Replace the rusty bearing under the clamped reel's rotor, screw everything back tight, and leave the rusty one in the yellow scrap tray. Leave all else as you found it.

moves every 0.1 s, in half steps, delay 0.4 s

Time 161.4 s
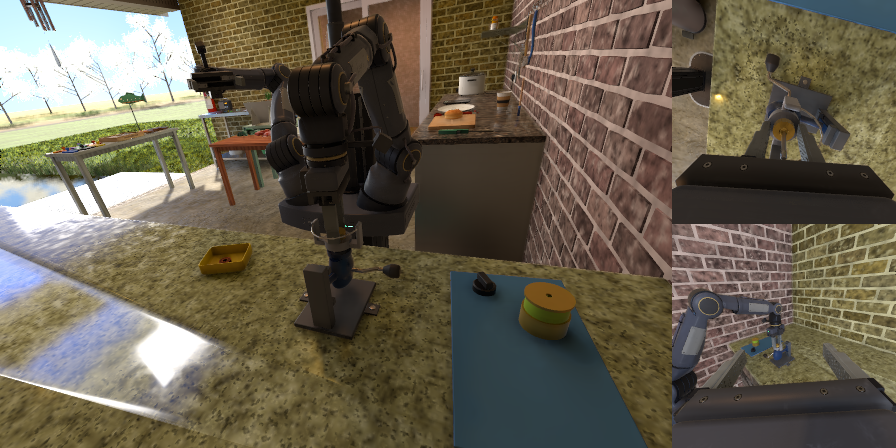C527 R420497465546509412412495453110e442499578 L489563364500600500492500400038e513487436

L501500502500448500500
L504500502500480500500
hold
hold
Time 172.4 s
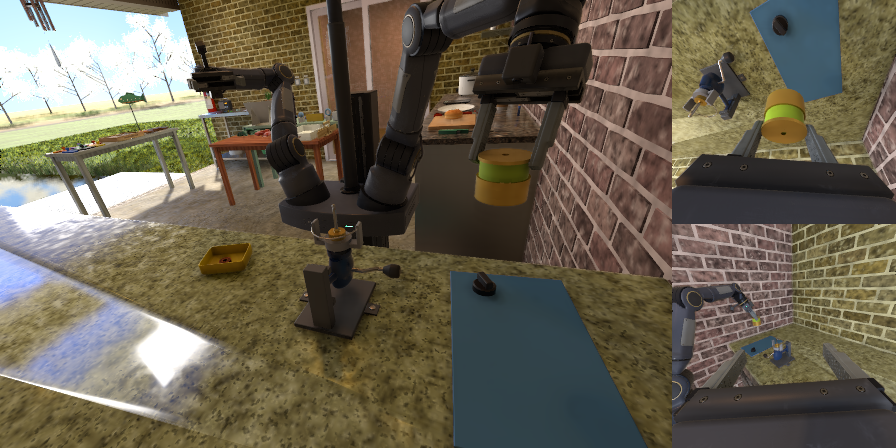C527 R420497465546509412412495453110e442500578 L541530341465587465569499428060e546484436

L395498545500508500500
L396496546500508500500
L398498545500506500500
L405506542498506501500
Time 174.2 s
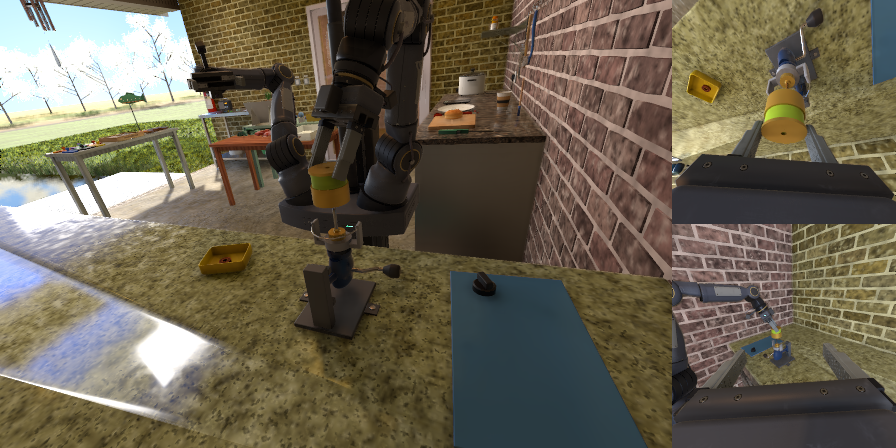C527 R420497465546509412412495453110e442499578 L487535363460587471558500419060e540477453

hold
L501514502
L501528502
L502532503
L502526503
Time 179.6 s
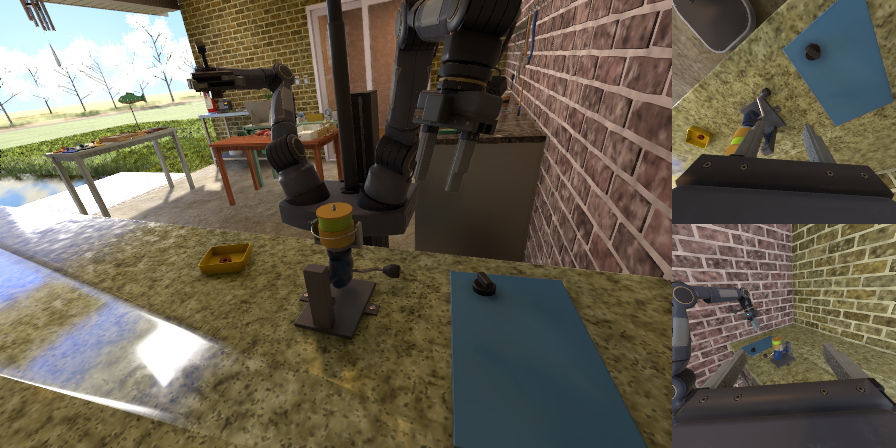C527 R420497465546509412412495453110e442499578 L531543358475596490549503413056e544481442

L520606501506492484500
L511600502505492487500
L505580504503494491500
L501554502503498493500
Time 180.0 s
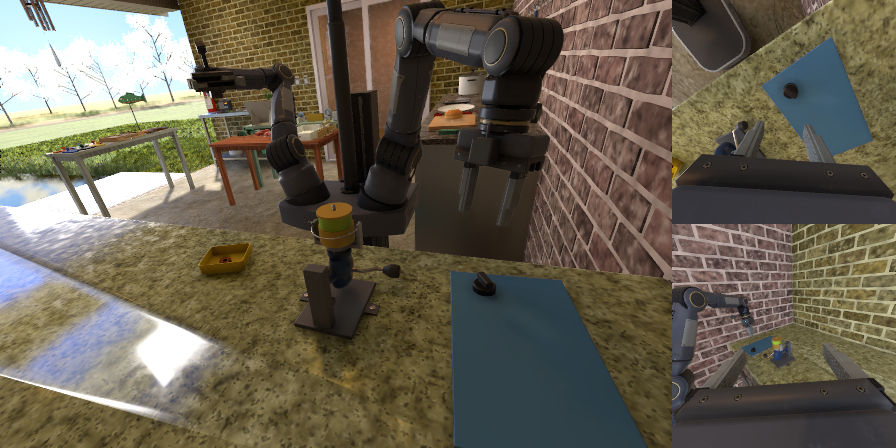C527 R420497465546509412412495453110e442499578 L549560356489599495555502416056e541485434

L499526503
hold
hold
hold
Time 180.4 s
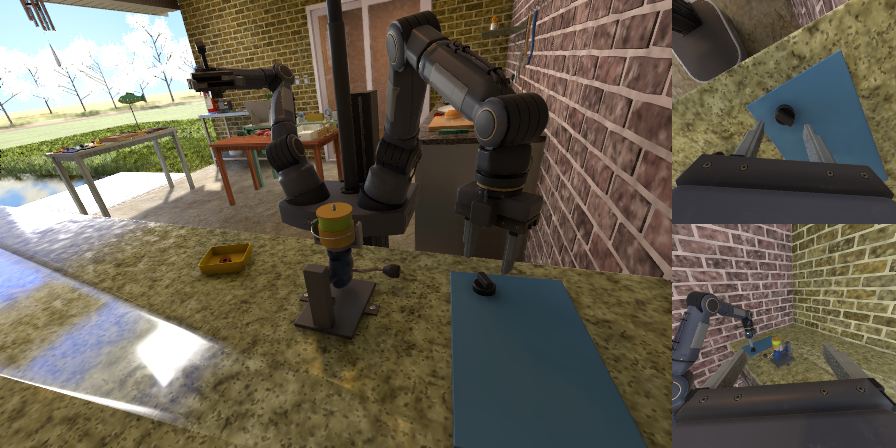C527 R420497465546509412412495453110e442499578 L552581356498600500559501420056e536490426

L501498502
L501500502
L501510502
L501520502500498500500
L501530502
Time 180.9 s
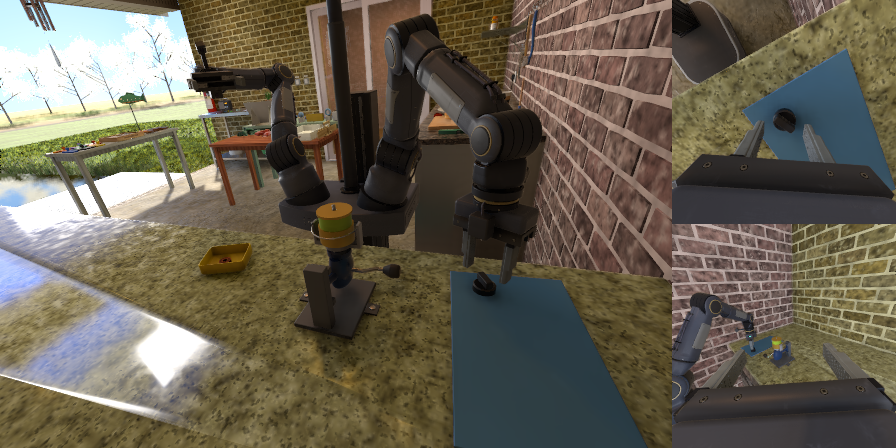C527 R420497465546509412412495453110e442499578 L551585356500600500559500420056e535492424

L498532501
L498528501
L501518502
L502510503
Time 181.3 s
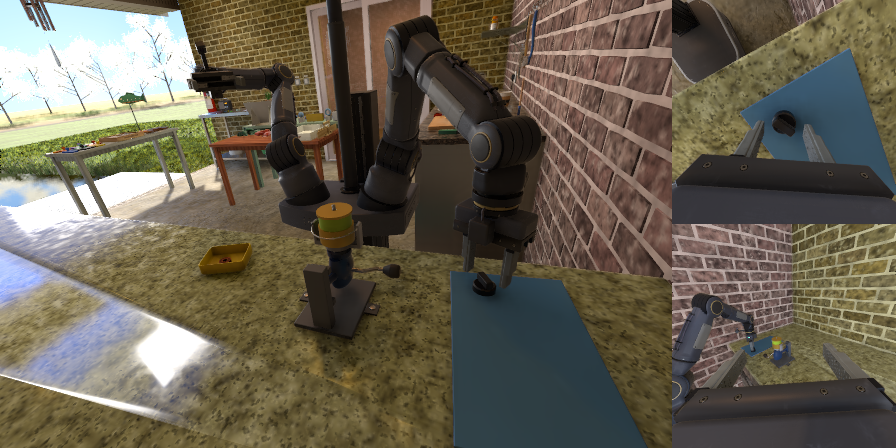C527 R420497465546509412412495453110e442499578 L552588356500600500560500420056e534492423

L501502502
hold
L501498502498500501460
L501498502499500498460
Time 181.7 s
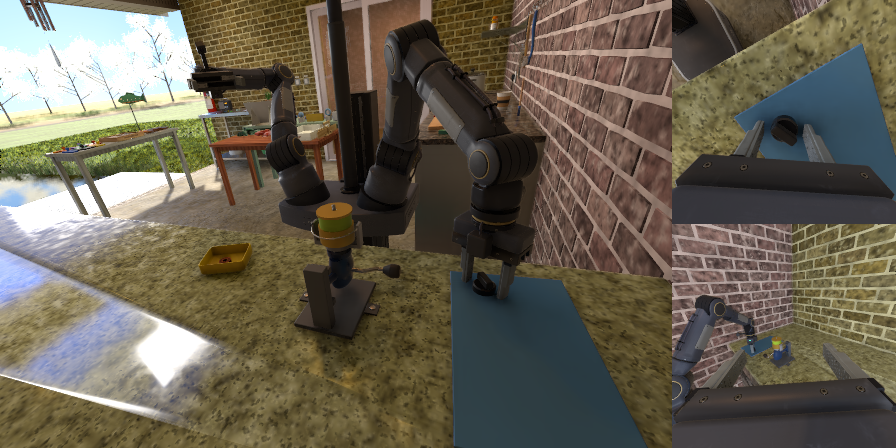C527 R420497465546509412412495453110e442499578 L551593356500600501560501420056e534494421

L501498502500500500460
hold
hold
L499498503500500500460
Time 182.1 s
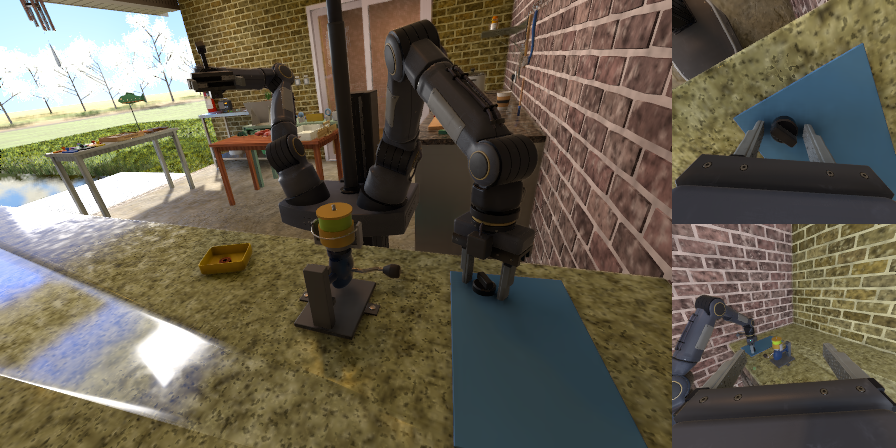C527 R420497465546509412412495453110e442499578 L552593356500600500560500420056e534494421

L499498503499500498490
L501498502499500498490
L501498502500500500490
hold
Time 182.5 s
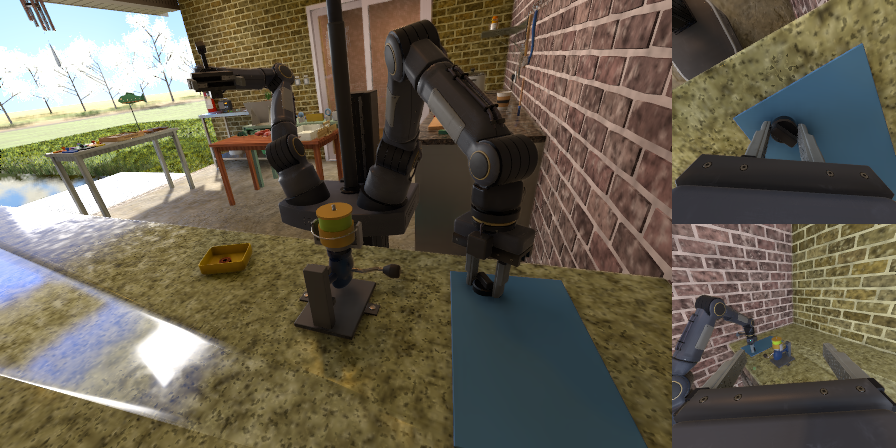C527 R420497465546509412412495453110e442499578 L552593356500600500560500420038e534494421

hold
hold
hold
hold
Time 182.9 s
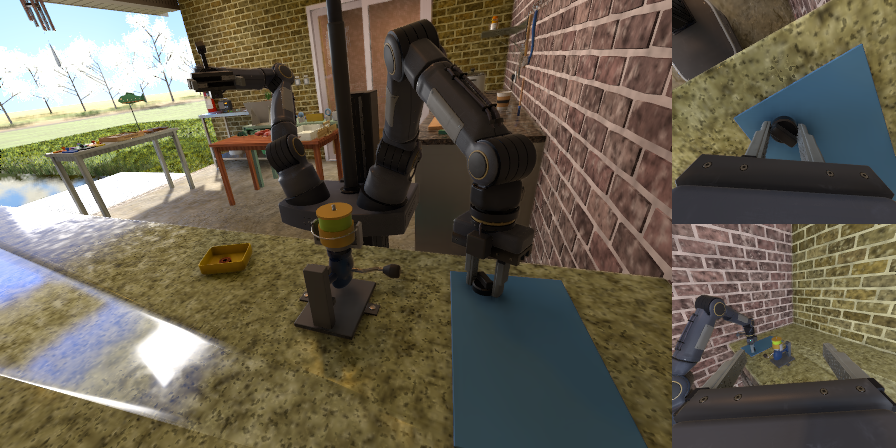C527 R420497465546509412412495453110e442499578 L551593356500600500560500420037e534494421

L501482502
L501462502
L501436502500504500500
L499414503500506500500
L498398501500506500500
L498394501500506500500
L491394504500508500500
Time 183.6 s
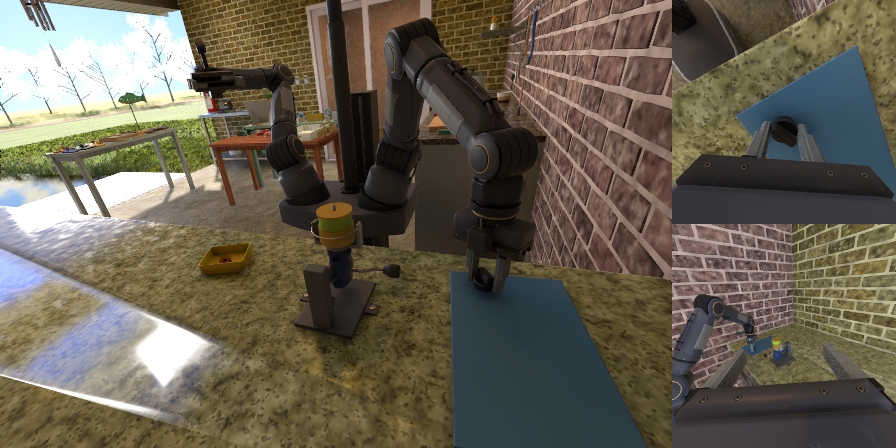C527 R420497465546509412412495453110e442499578 L552590356500600500560500420037e534493423

L479394505500508500500
L464404507500508500500
L448412509500508500500
L427426510500510500500
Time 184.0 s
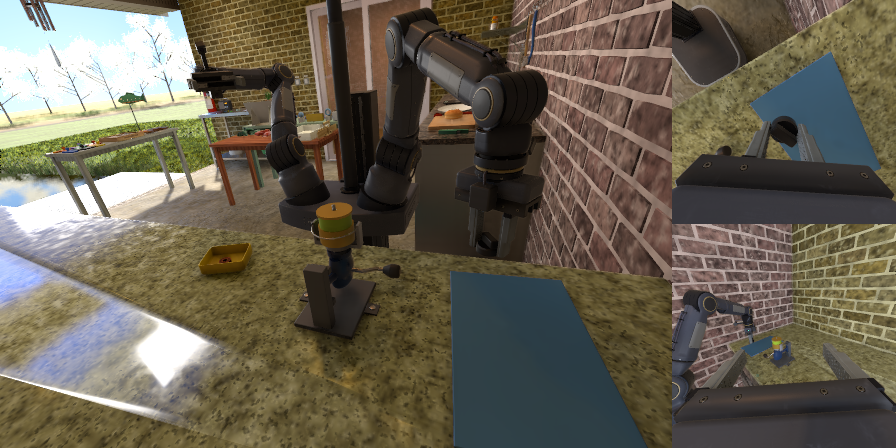C527 R420497465546509412412495453110e442499578 L551570356500600500556500417037e536488429

L412442513501510502500
L404462515503508501500
L399478515500508500500
L396490515500508500500
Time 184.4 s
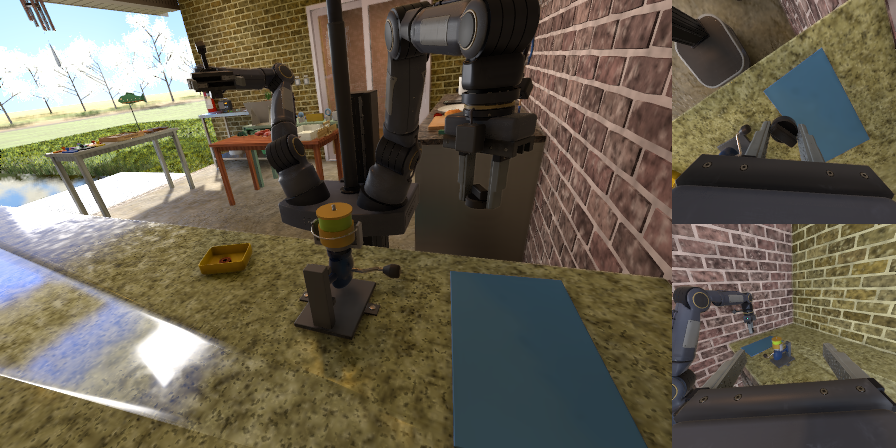C527 R420497465546509412412495453110e442499578 L544549357500600499551499414037e536484435

L395496516500508500500
L392500515500506500500
L395500516500506500500
L404506515501506502500
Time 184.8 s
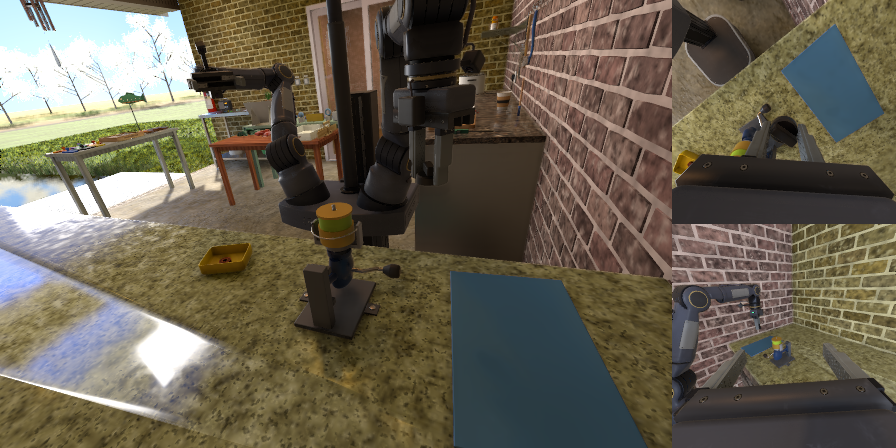C527 R420497465546509412412495453110e442499578 L524540360500600500546500411037e530483438

L415516514499506503500
L448528509498506501500
L477532506
L497522502
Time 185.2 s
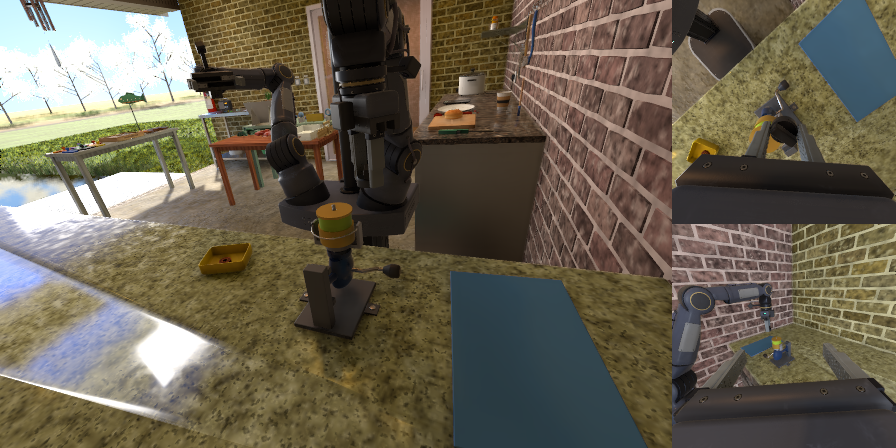C527 R420497465546509412412495453110e442499578 L501540363501600500541500409037e521484438

hold
hold
hold
hold
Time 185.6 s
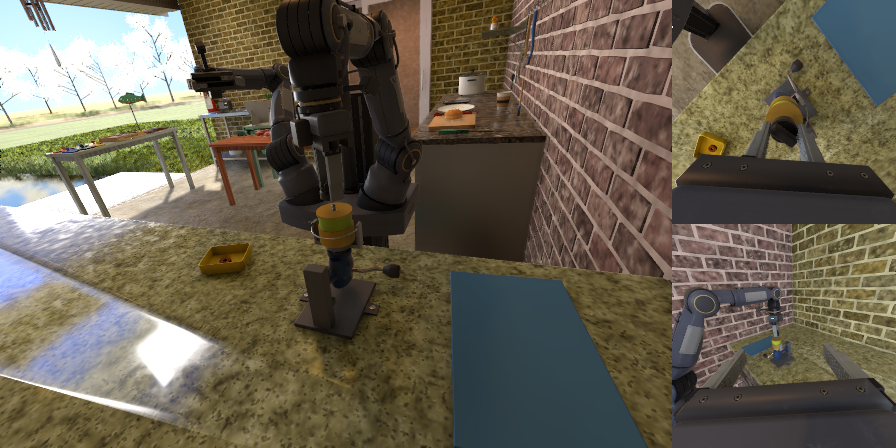C527 R420497465546509412412496453110e442499578 L488545364500600500537500407037e515486438

hold
L506498501
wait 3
L501504502500484500500
L501508502500466500500
